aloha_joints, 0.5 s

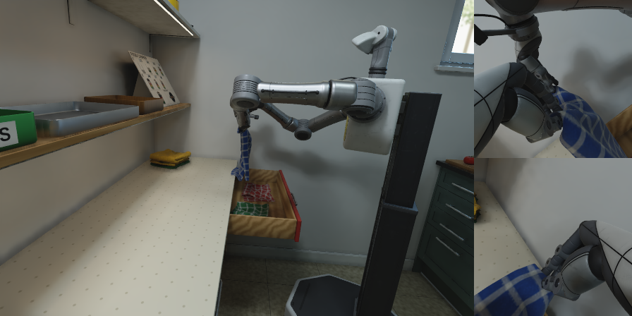R joints 49 26 -26 94 11 -107 66, 747 -244 1082, 6 3 -100, 82 -57 3, 0, tips 17 40 134, 25 55 136, 6 56 136, -11 51 132. L joints 84 38 -97 92 19 -1 67, 685 -118 1082, 21 -41 -88, -27 84 -46, 0, tips 18 -44 133, 24 -59 135, 6 -60 135, -11 -56 131. Torso joints 799. Base. Camera 39 1241 1313, 43 -86 -26, -88 -46 7
[1.469, 0.670, -1.688, 1.602, 0.340, -0.024, 1.166, 0.00, 0.018, -0.044, 0.133, 0.024, -0.059, 0.135, 0.006, -0.060, 0.135, -0.011, -0.056, 0.131, 0.861, 0.453, -0.448, 1.646, 0.192, -1.871, 1.149, 0.00, 0.017, 0.040, 0.134, 0.025, 0.055, 0.136, 0.006, 0.056, 0.136, -0.011, 0.051, 0.132, 0.799, 0.000, 0.000, 0.000]

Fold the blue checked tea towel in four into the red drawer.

[1.367, 0.637, -1.644, 1.583, 0.285, -0.066, 1.115, 0.00, 0.018, -0.050, 0.131, 0.023, -0.055, 0.133, 0.006, -0.058, 0.134, -0.011, -0.057, 0.131, 0.778, 0.444, -0.468, 1.658, 0.144, -1.781, 1.172, 0.00, 0.018, 0.052, 0.131, 0.023, 0.047, 0.133, 0.006, 0.051, 0.133, -0.011, 0.051, 0.132, 0.799, 0.000, 0.000, 0.000]
